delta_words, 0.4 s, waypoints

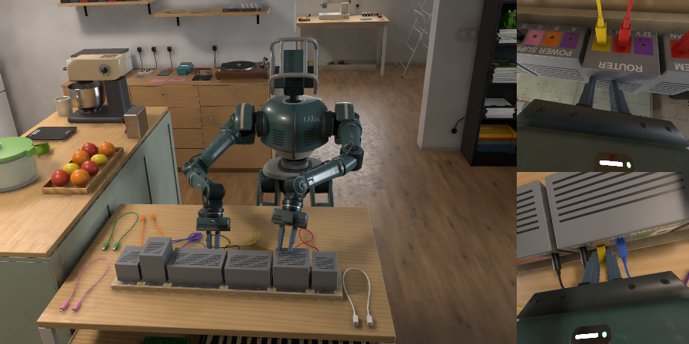R -193 962 1354, -5 85 -53, -99 2 11, 13. L 52 899 1278, -21 76 -62, 94 0 -33, 25. Base. Camera 1020, -2 44 90, 100 4 0

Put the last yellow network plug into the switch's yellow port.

R left 2 down 3 near 13 tipaway 0 close 13 L left 1 down 31 near 1 tipaway 3 close 1 B500500500
